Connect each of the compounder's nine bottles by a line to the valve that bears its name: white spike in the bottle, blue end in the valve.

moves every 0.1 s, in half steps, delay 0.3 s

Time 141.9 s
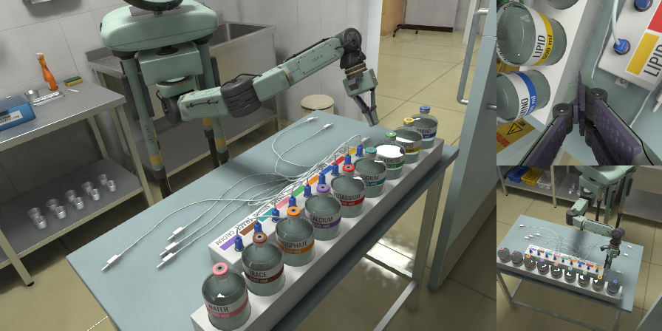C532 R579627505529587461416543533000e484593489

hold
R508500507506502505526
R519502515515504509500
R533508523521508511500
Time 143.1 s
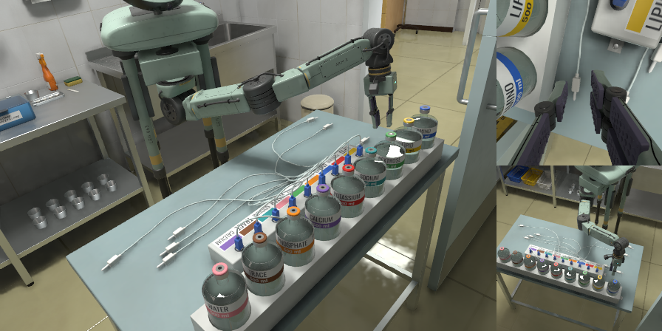C532 R591636513509599491415513551026e498599504

R513536500511508501500
R506518498
hold
hold
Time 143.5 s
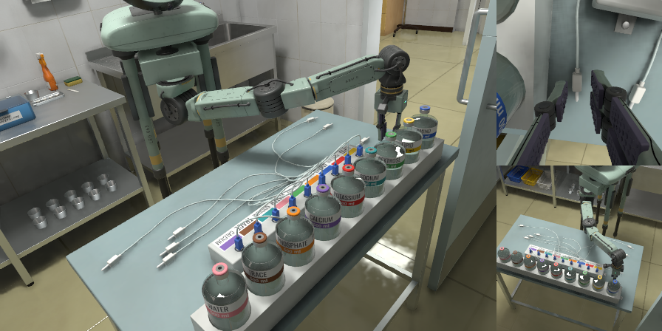C532 R596648514505600505419500559026e505606512

R503524500
R504548502e501518492
R504554502
R502538503
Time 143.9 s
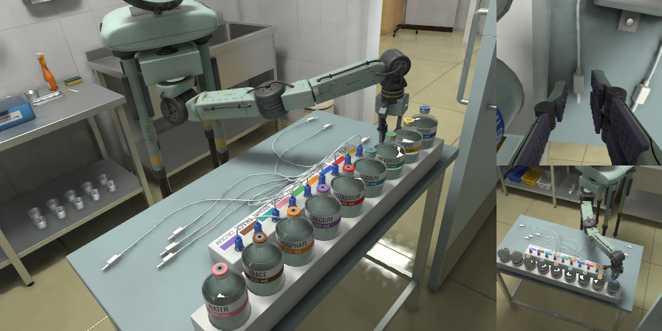C532 R597650513505600506420500560026e505607513

R501524502
R502516499
hold
R500502500
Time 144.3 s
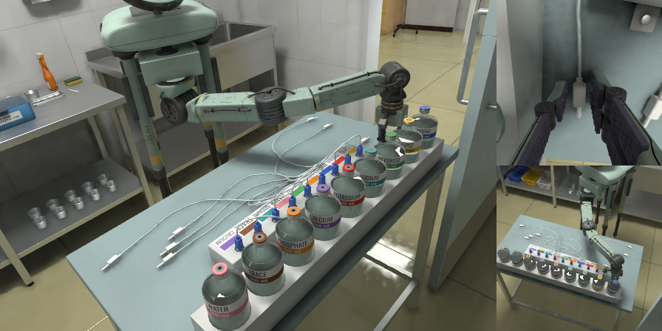C532 R597660514505600506420500560026e505612511

R500500500498500501474
R500500500
hold
hold
